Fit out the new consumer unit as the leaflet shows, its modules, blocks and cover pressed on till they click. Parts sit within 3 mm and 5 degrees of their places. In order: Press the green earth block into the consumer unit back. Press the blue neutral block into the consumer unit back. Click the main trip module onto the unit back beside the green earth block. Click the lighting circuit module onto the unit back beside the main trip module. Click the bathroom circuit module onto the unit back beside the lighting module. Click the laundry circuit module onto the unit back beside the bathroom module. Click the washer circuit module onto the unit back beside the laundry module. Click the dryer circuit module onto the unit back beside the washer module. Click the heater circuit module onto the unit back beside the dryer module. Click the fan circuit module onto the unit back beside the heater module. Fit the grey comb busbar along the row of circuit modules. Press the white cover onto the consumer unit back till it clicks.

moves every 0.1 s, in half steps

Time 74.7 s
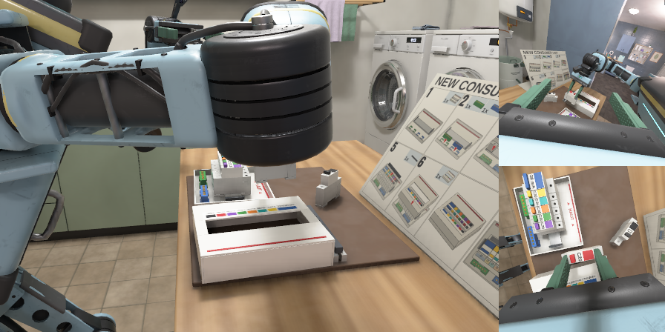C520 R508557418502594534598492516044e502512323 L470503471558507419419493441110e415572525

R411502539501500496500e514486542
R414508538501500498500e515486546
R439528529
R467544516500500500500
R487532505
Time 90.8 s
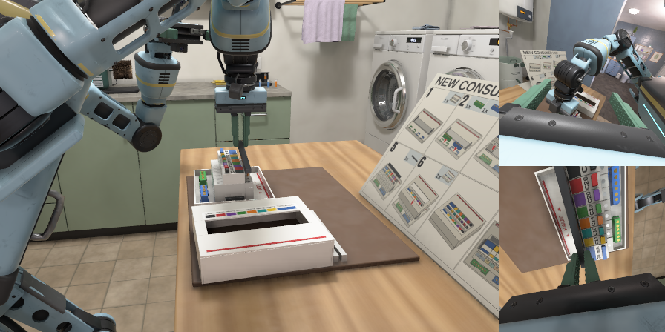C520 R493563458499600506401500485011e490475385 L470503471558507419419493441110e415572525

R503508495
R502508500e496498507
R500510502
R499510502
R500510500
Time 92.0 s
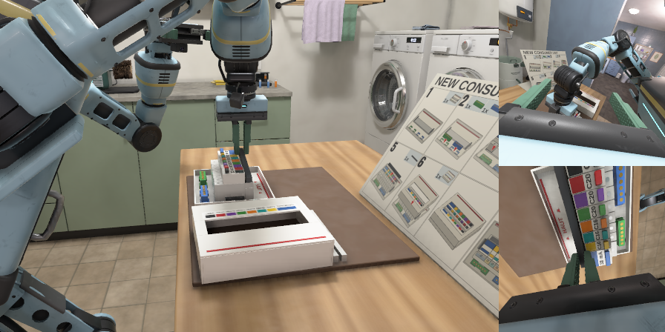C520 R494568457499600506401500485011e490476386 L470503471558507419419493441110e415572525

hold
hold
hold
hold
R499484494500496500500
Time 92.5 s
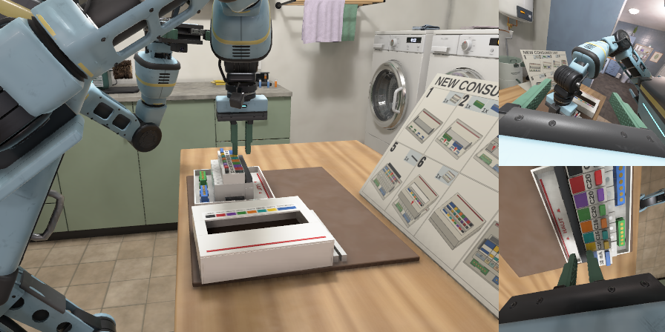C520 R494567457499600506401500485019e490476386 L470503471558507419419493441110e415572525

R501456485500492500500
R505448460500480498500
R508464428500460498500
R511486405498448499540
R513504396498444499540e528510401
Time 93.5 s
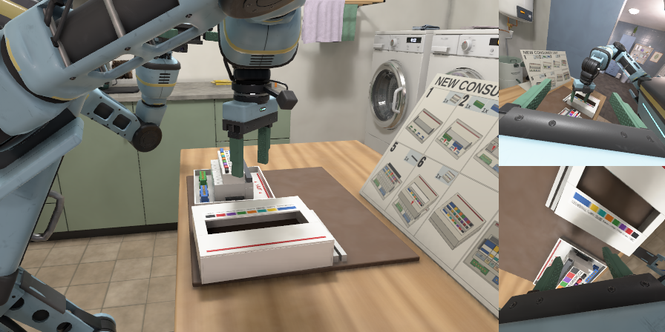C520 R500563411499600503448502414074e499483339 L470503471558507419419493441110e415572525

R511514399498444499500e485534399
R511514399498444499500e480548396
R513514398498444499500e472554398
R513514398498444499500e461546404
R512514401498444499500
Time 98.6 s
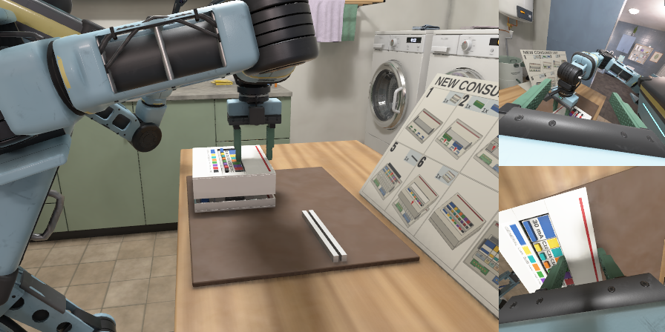C520 R501568445500600500599500514057e505501369 L470503471558507419419493441110e415572525

R500500500500500500508
hold
hold
R500498500500500500504
R496484499
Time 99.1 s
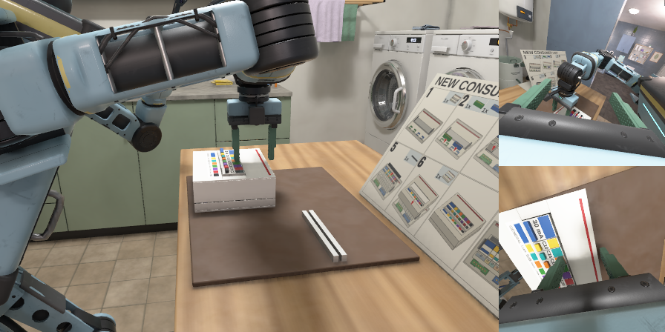C520 R501568445500600500599500514069e505501369 L470503471558507419419493441110e415572525

R487470495506500501500e498480482
R466476487519500502500e503486452
R448492481530500503500e507500433
R446500482530498505500
R458502485524498505500
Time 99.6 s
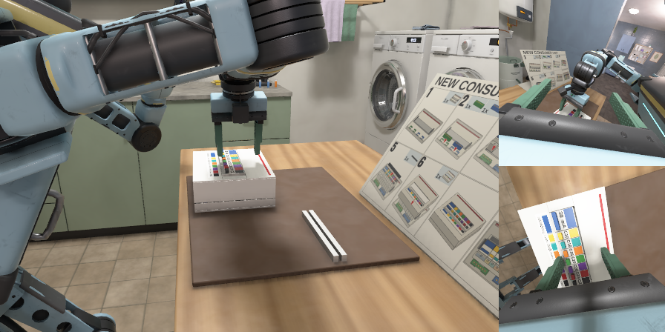C520 R491563442498598519599499514069e506499357 L470503471558507419419493441110e415572525

R476500493513500503500
R491500498
hold
hold
R502512501
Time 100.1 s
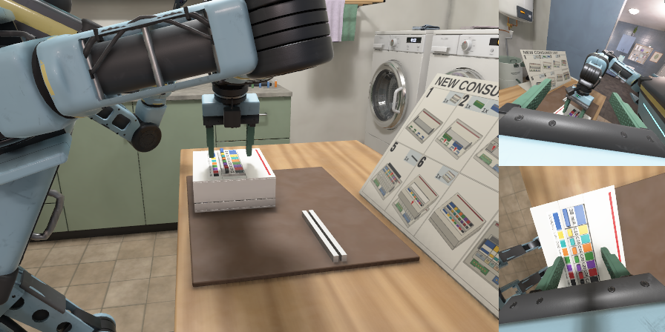C520 R488564441497597524599500514069e507500353 L470503471558507419419493441110e415572525

R500522502498500499500
R500522502
R500518502
R500516500
R500514498
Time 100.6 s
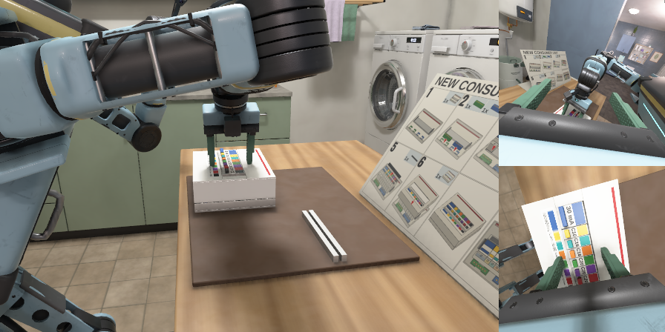C520 R488568441497597523599499514069e507503354 L470503471558507419419493441110e415572525

R500516498
R500520498
R500524500
R500526500
R500526500
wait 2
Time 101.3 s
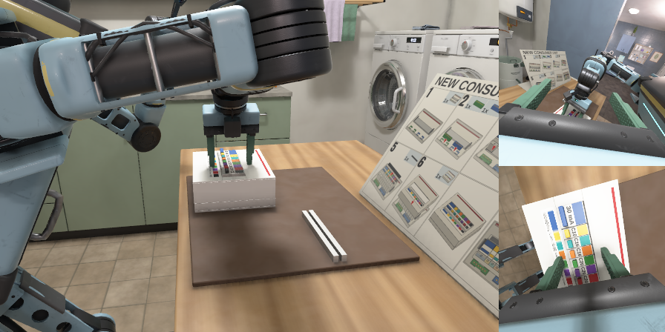C520 R488569441497597524599499514069e507503354 L470503471558507419419493441110e415572525

R500510500
R500490498500500500521
R496460493e492472494
R491434486
R480430474
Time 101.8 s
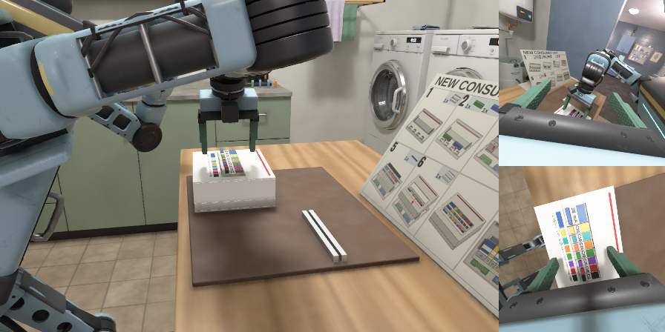C520 R487559439497597524599499514090e506498352 L470503471558507419419493441110e415572525

R470436460
R467444454
R467450454498500500500
R473462463
R482476477
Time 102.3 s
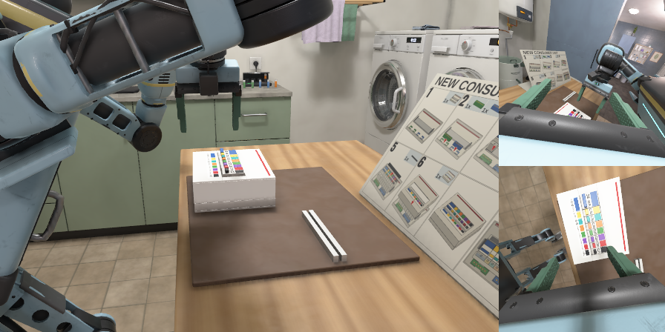C520 R479545428497597524599499514090e503491342 L470503471558507419419493441110e415572525

R491488490
hold
R500500500
hold
hold
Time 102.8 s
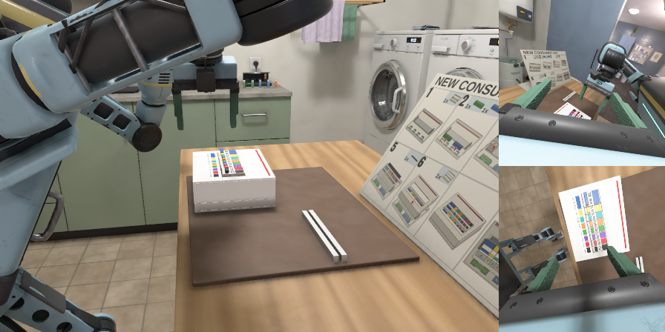C520 R478544427497597523599499514090e503490341 L470503471558507419419493441110e415572525

hold
hold
hold
hold
hold
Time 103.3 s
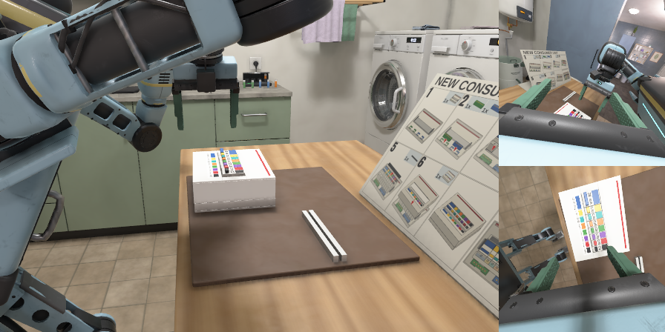C520 R478544427497597523599500514090e503490341 L470503471558507419419493441110e415572525

done
